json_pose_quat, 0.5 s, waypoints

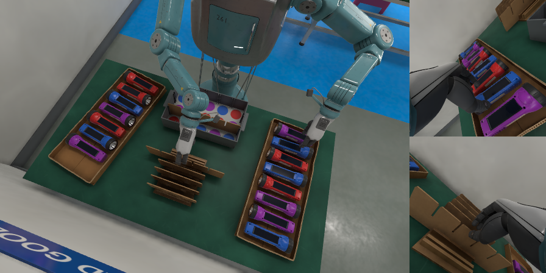R 681 4 894, 28 0 -96, 96 0 28, 13, tips 15 33 124, 21 61 125, 4 61 125. L 439 422 885, 0 0 -100, -100 4 0, 28, tips 15 -17 124, 15 -76 125, 6 -43 75. Base. Camera 871 116 1642, -37 -9 -93, -33 94 5
{"right": {"position": [0.681, 0.004, 0.894], "rotation": [0.101, 0.699, 0.701, 0.099], "gripper": 0.013, "thumb": [0.015, 0.033, 0.124], "index": [0.021, 0.061, 0.125], "middle": [0.004, 0.061, 0.125]}, "left": {"position": [0.439, 0.422, 0.885], "rotation": [0.000, -0.692, 0.721, 0.002], "gripper": 0.028, "thumb": [0.015, -0.017, 0.124], "index": [0.015, -0.076, 0.125], "middle": [0.006, -0.043, 0.075]}, "base": [0.000, 0.000, 0.000]}

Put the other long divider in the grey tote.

{"right": {"position": [0.681, 0.004, 0.875], "rotation": [0.101, 0.702, 0.698, 0.096], "thumb": [0.015, 0.032, 0.124], "middle": [0.004, 0.060, 0.125]}, "left": {"position": [0.439, 0.421, 0.885], "index": [0.016, -0.076, 0.125]}}
